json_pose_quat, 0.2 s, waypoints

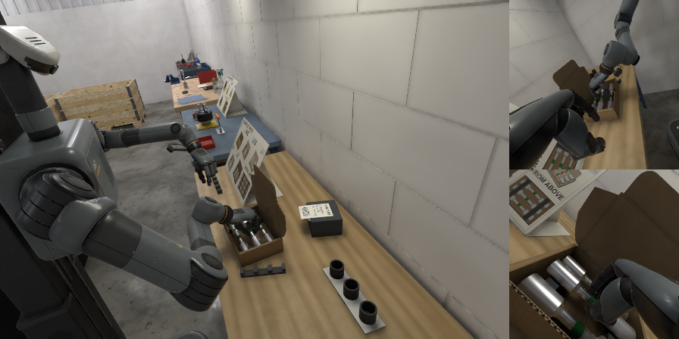R 498 20 862, 20 -2 -98, 98 8 20, 8, tips 18 33 123, 25 58 124, 6 56 124, -14 43 56. L 421 263 982, -5 -21 -98, -44 88 -17, 17, tips 16 -24 123, 26 -70 125, 6 -44 75, -13 -40 66. Base. Camera 273 -745 1548, 30 83 -48, 91 -40 -13
{"right": {"position": [0.498, 0.020, 0.862], "rotation": [0.082, 0.675, 0.731, 0.060], "gripper": 0.008, "thumb": [0.018, 0.033, 0.123], "index": [0.025, 0.058, 0.124], "middle": [0.006, 0.056, 0.124], "ring": [-0.014, 0.043, 0.056]}, "left": {"position": [0.421, 0.263, 0.982], "rotation": [0.048, 0.222, -0.969, 0.097], "gripper": 0.017, "thumb": [0.016, -0.024, 0.123], "index": [0.026, -0.070, 0.125], "middle": [0.006, -0.044, 0.075], "ring": [-0.013, -0.040, 0.066]}, "base": [0.000, 0.000, 0.000]}

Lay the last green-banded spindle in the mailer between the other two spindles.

{"right": {"position": [0.499, 0.020, 0.855], "rotation": [0.081, 0.676, 0.730, 0.061], "gripper": 0.000, "thumb": [0.019, 0.058, 0.113], "index": [0.023, 0.044, 0.118], "middle": [0.006, 0.043, 0.117], "ring": [-0.013, 0.042, 0.057]}, "left": {"position": [0.420, 0.263, 0.982], "gripper": 0.016, "index": [0.025, -0.070, 0.125]}}
